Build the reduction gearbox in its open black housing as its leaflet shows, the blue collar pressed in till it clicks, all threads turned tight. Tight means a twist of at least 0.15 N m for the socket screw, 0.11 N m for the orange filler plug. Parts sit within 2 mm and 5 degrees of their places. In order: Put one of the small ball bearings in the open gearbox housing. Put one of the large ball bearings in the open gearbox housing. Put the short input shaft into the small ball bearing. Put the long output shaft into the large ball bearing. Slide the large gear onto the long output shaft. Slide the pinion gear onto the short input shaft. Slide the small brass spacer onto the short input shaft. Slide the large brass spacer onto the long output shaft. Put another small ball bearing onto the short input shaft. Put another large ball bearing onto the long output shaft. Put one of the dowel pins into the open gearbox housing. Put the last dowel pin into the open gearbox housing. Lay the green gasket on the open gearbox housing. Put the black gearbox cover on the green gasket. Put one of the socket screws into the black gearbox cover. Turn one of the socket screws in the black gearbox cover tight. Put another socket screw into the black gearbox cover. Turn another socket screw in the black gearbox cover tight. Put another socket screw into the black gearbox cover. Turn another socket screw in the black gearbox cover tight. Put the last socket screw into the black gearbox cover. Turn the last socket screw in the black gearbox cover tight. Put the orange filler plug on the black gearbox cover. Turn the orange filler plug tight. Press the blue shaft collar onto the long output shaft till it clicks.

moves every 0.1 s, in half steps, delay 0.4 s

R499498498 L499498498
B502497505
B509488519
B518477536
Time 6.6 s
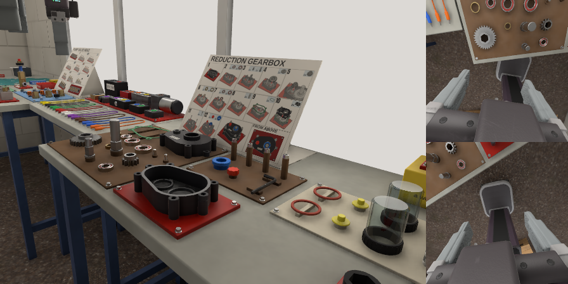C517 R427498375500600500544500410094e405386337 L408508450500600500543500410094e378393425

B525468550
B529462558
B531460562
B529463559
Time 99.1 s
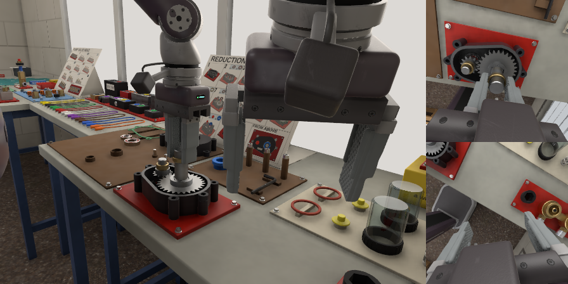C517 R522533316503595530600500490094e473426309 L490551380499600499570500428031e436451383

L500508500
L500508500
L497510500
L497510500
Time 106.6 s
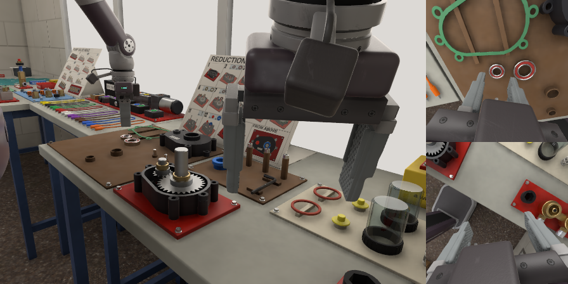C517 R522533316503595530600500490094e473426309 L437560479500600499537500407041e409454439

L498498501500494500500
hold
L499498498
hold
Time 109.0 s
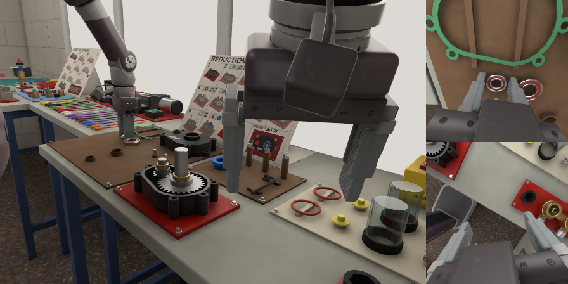C517 R522533316503595530600500490094e473427309 L438571478499600499556500417041e411461442

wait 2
L499488498
L499478498
L503466490
L508458480500498500500
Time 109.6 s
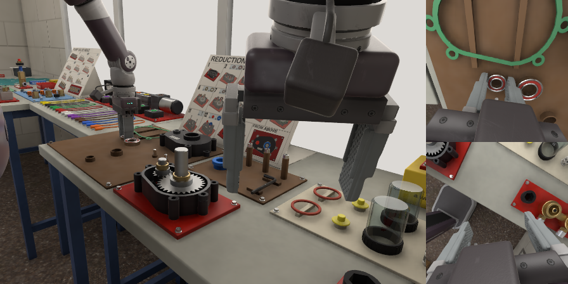C517 R522533316503595530600500490094e473427309 L438571478500600500556500417033e411460442

L517460461500496500500
L526468440
L536476423497496500500
L541482412497494500500
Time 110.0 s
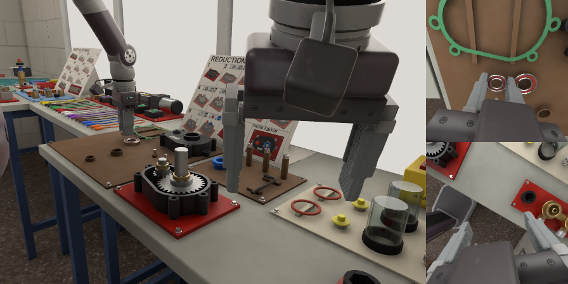C517 R522533316503595530600500490094e473427309 L439565476500600500557500418033e411455439

L543484405
L542484404499496498500
L542484404499494498500
L543484405497494500500
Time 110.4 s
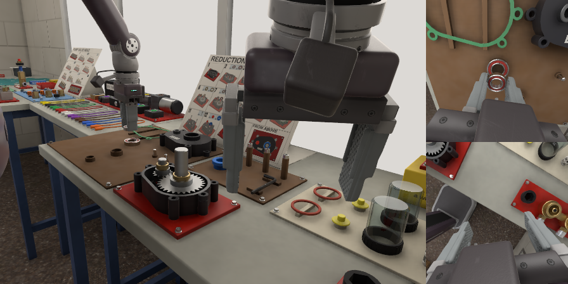C517 R522533316503595530600500490094e473427309 L446559461500600500560500420033e415448429

L543484405497496500500
L543484405499496498500
L543482405499494498500
L542482404497494500500
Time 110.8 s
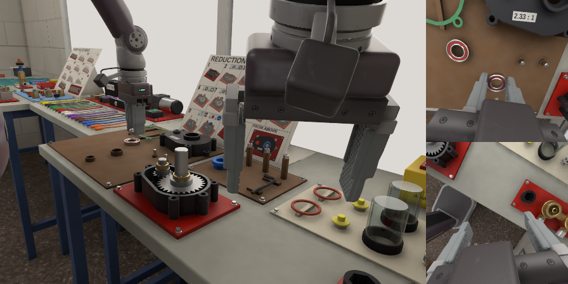C517 R522533316503595530600500490094e473427309 L456556440500600500563500422033e420443417

L543484405497496500500
L543484405497496500500
L540484411497494500500
L539486416
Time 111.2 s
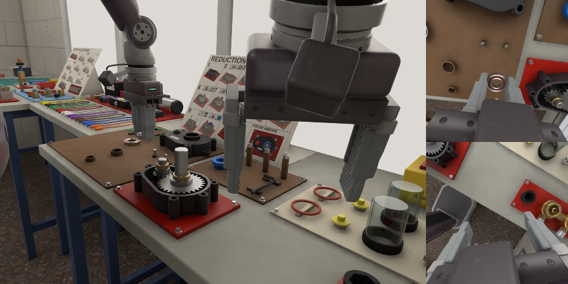C517 R522533316503595530600500490094e473427309 L466552419500600500566500425033e424441404

L532492428499496498500
L526498443
L516510464
L506518484500498500500
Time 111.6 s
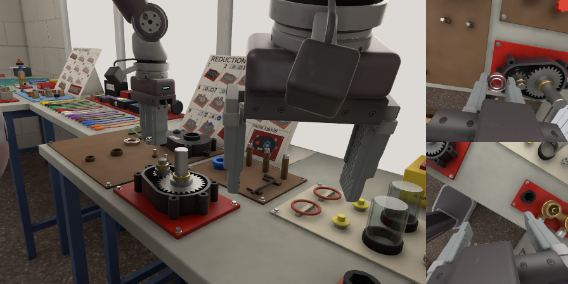C517 R522533316503595530600500490094e473427309 L475549399500600500568500427033e428441393

L499514496
hold
L497498500
hold
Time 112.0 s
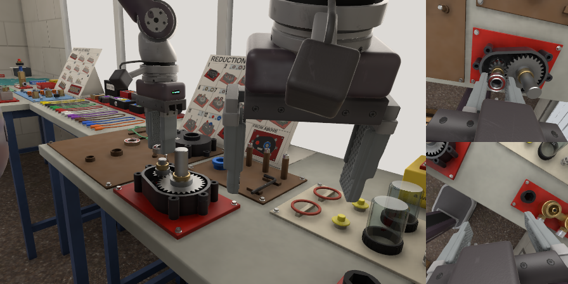C517 R522533316503595530600500490094e473426309 L480551391499600500570500428033e431444389

hold
L498502501
L498508501
L498510501499500498500
L496508501
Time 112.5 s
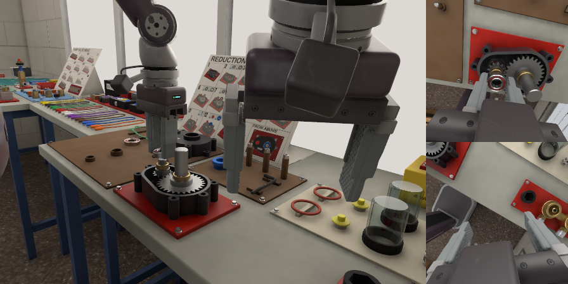C517 R522533316503595530600500490094e473426309 L480552391500600500570500428033e431445389

L496508501
L497510500
L497512500
L499516498
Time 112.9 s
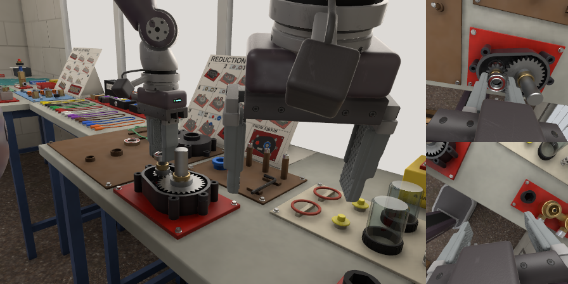C517 R522533316503595530600500490094e473427309 L480554391500600500570500428033e432446389

L500498500500500500500
L497496500
hold
L497496500
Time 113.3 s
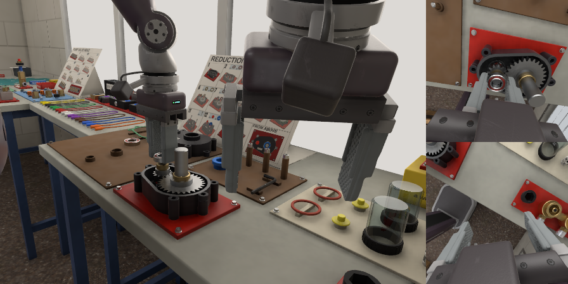C517 R522532316503595530600500490094e473427309 L480555391500600500570500428033e432446389

hold
hold
L497496500500500500510
L497496500498500501508
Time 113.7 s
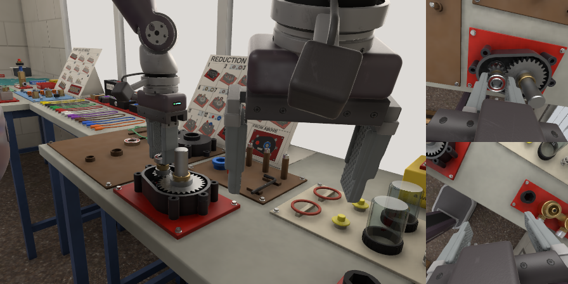C517 R522533316503595530600500490094e473427309 L480555391500600500570500428033e432446389

hold
L496492501
L494482502
L496484501
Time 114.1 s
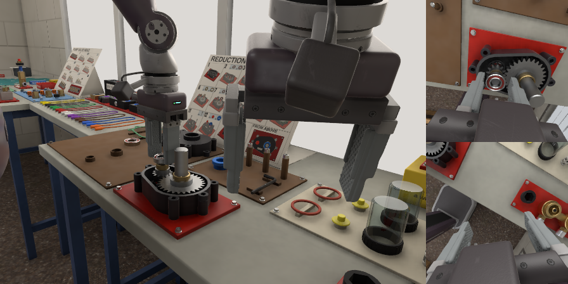C517 R522533316503595530600500490094e473426309 L480554391500600500570500428041e432446389

L496492501
L497496500
hold
L497498500500500500479
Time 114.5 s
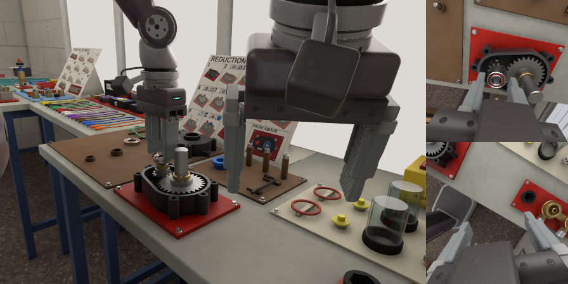C517 R522533316503595530600500490094e473426309 L480552391500600499570500428041e431445389

hold
hold
hold
L498500501
L497508500
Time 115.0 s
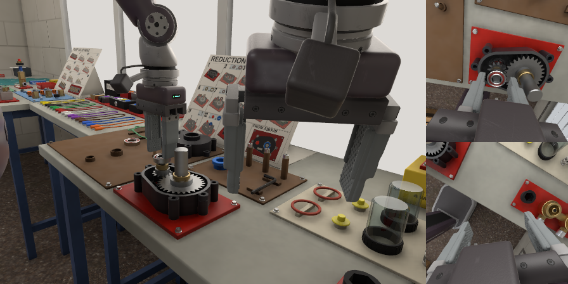C517 R522533316503595530600500490094e473427309 L479552391500600499570500428022e431444389

L496514501
L496514501
L493518500
L493526500
L493530500
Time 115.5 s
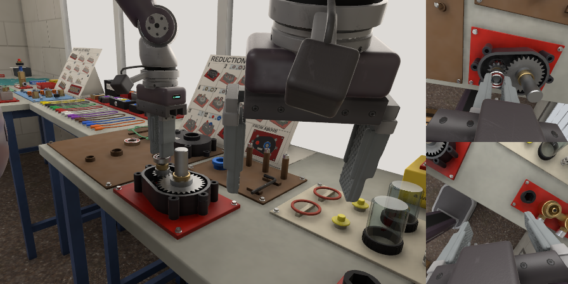C517 R522533316503595530600500490094e473426309 L480553391500600499570500428020e431445389

hold
hold
L496508501
L497496502
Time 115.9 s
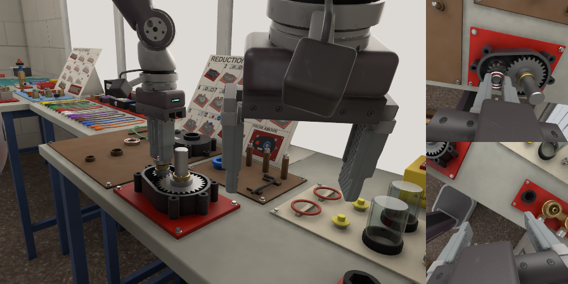C517 R522533316503595530600500490094e473427309 L479554391501600500570499428020e432446389

L496480505
L492468513
L478474535
L470484561500500500540
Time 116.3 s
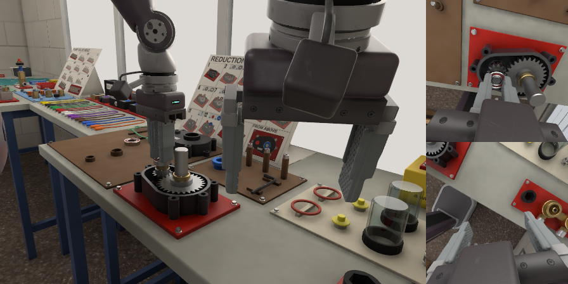C517 R522533316503595530600500490094e473427309 L479554391500600500570500428020e432446389

L461498584
L457510595
L453514600
L450516599
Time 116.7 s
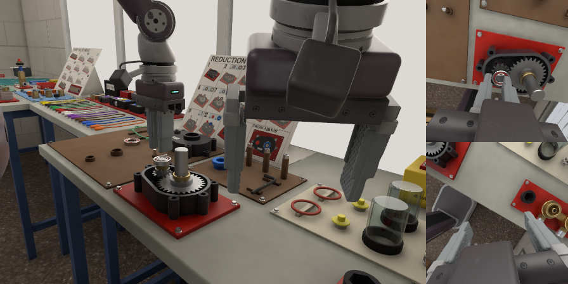C517 R522533316503595530600500490094e473426309 L477549397500600499570499428020e428442393

L452516598
L451516601
L454516601
L454516601
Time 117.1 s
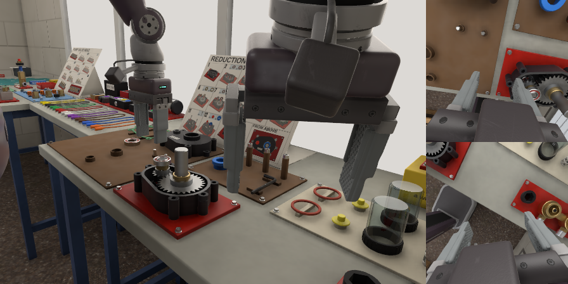C517 R522533316503595530600500490094e473427309 L468552417500600498570499428060e424441405

L451514601
L453514600503502500500
L458514589
L464512577
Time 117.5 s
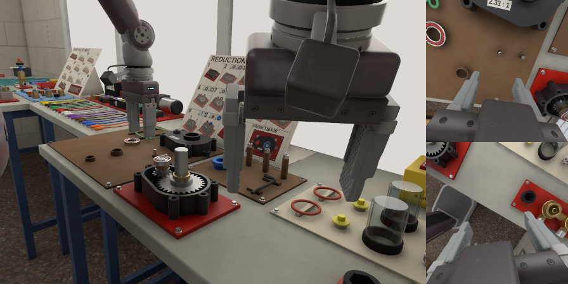C517 R522533316503595530600500490094e473427309 L458555439500600498570499428060e420444418

L473508556
L481504538
L489502520
hold
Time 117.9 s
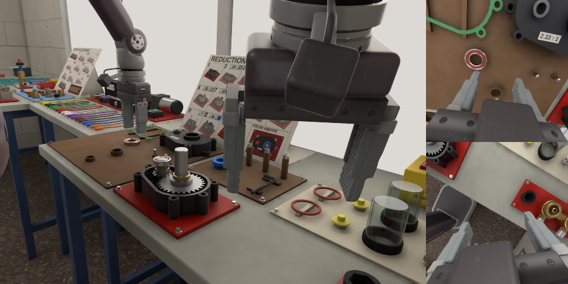C517 R522533316503595530600500490094e473427309 L449559459500600498569499428060e415449430

hold
hold
L497510500
L497524500
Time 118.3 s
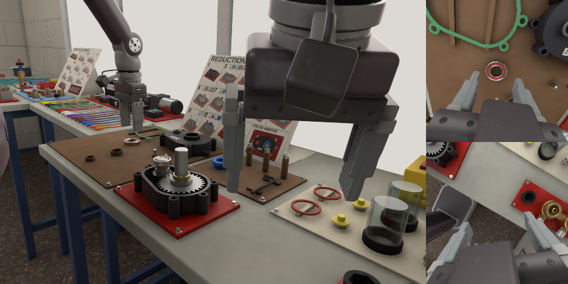C517 R522533316503595530600500490094e473427309 L445560466500600499569499428060e414450433

L497536500
L497542500
L497538500
L497526500
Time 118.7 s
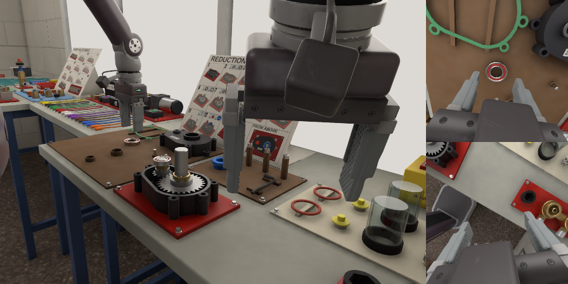C517 R522533316503595530600500490094e473427309 L445562466500600499569500428060e415452433

L497512500
hold
hold
L499498498500500500460
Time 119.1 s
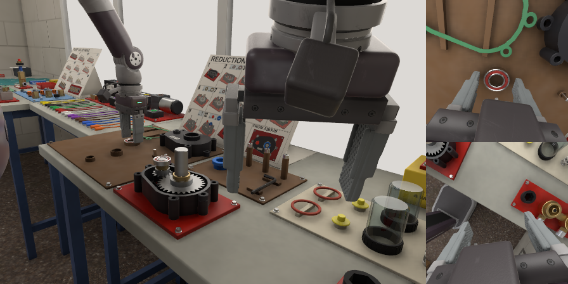C517 R522533316503595530600500490094e473427309 L445570466499600499569500428060e416458436

L499498498500500500460
L497498500500500500460
L497498500500500500490
L497498500502500499490
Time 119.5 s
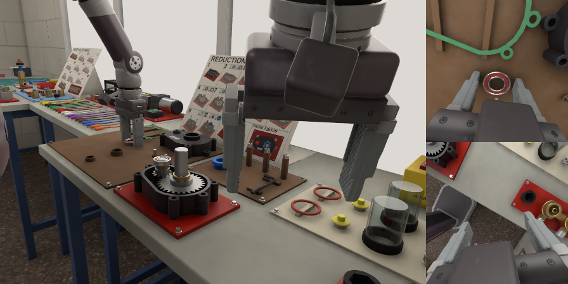C517 R522533316503595530600500490094e473427309 L445571466500600499569500428060e417458436

L497498500502500499490
hold
hold
hold
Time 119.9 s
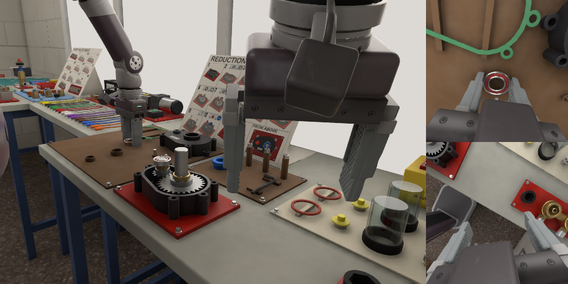C517 R522533316503595530600500490094e473427309 L445571466500600500569500428046e416458436

hold
L500488500
L500476497
L504466488
L510460476
L520460456
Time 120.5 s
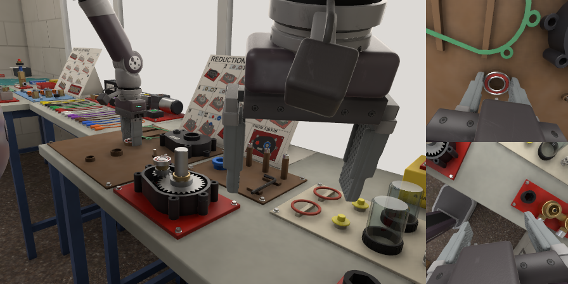C517 R522533316503595530600500490094e473427309 L445571466500600500569500428046e416457435

L530464439
L537468425
L542470414
L546470409
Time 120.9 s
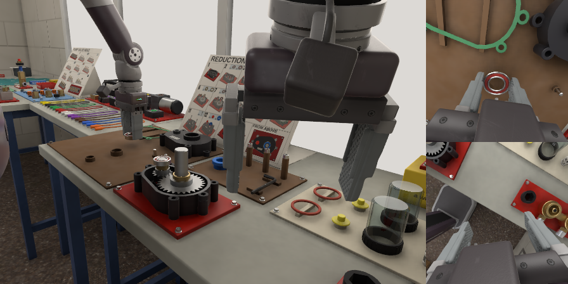C517 R522533316503595530600500490094e473427309 L447564462500600500569500428046e416451430

L544470407
L544470407
L544470407
L546470409
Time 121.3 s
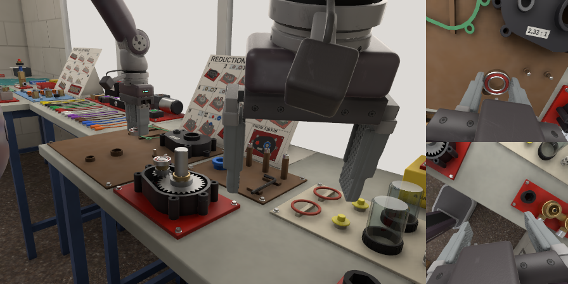C517 R522533316503595530600500490094e473427309 L456557445500600501569501428046e420445418

L546470409
L547468408
L546470409
L546470409
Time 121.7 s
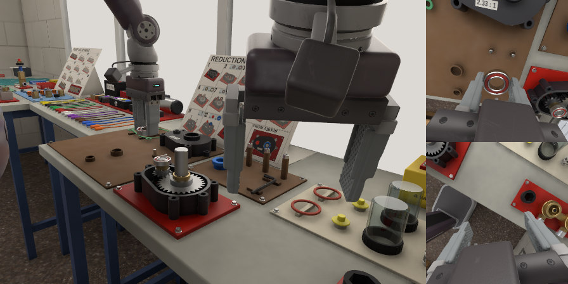C517 R522533316503595530600500490094e473427309 L466550425499600501569501428046e424441406

L544470410497498500500
L542470411
L541476417
L535490428
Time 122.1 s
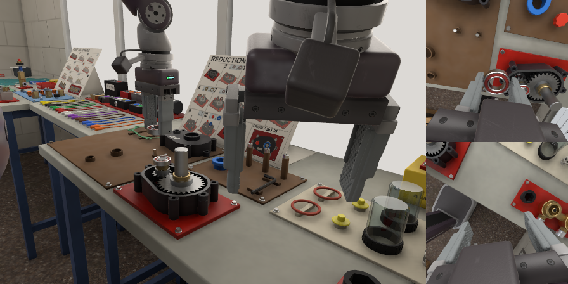C517 R522533316503595530600500490094e473427309 L477544405499600501569501428046e427440394

L527504444
L516516467
L505522487
L499516498
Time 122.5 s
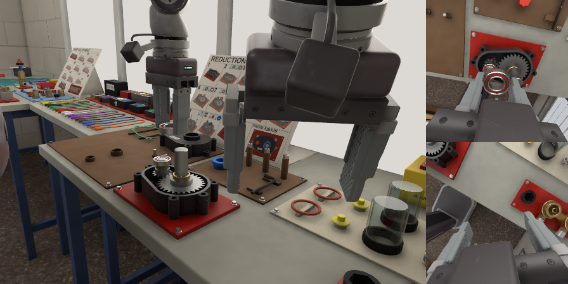C517 R522533316503595530600500490094e473426309 L487539386499600500570501428046e430442385

hold
hold
hold
hold
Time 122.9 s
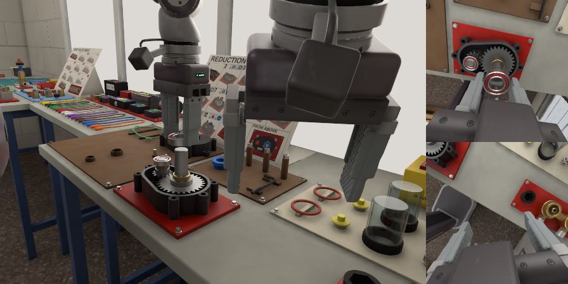C517 R522533316503595530600500490094e473426309 L490543380499600500570500428046e433446383

hold
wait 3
L497500502
L497504502
L497508500
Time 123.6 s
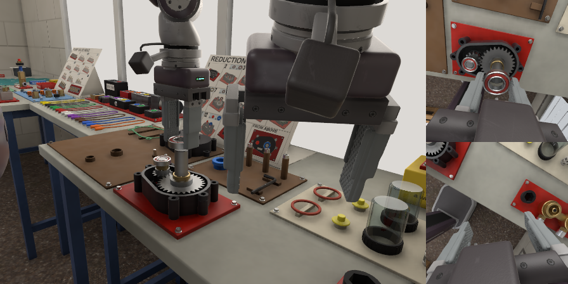C517 R522533316503595530600500490094e473426309 L490543380499600500570500428046e433446383

L497508500
L497508500
L497508500
L497510500
L497514500
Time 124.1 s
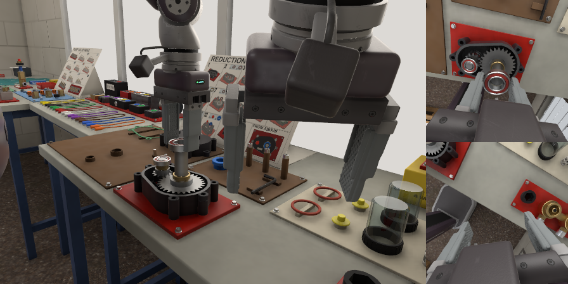C517 R522533316503595530600500490094e473426309 L490545380499600500570500428046e434447383

L496516501
L496518501
L498498501500500500500
hold
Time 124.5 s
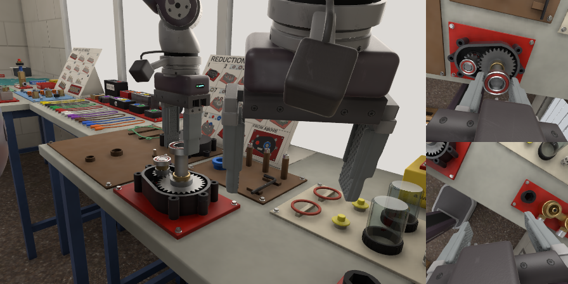C517 R522533316503595530600500490094e473426309 L490546380500600500570500428046e434447383

hold
hold
hold
hold
